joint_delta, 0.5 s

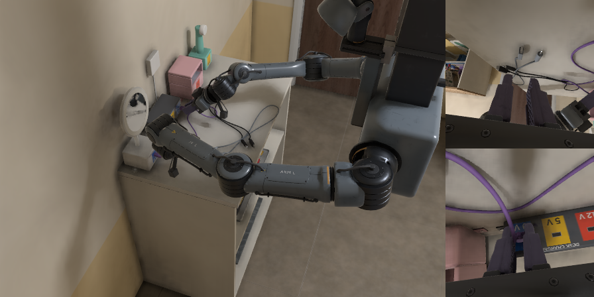R joints 54 30 -53 78 -38 -51 87, 732 -190 45, 72 0 -69, 0 100 0, 16. L joints 83 14 -85 42 -84 41 5, 573 36 97, -31 -68 -66, 91 -41 0, 22. Torso joints 467. Base. Camera 102 1122 1345, 24 -65 -73, -94 -34 -1

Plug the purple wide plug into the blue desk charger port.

R514488499471507511486484 L505494491488499509494500 B500500500
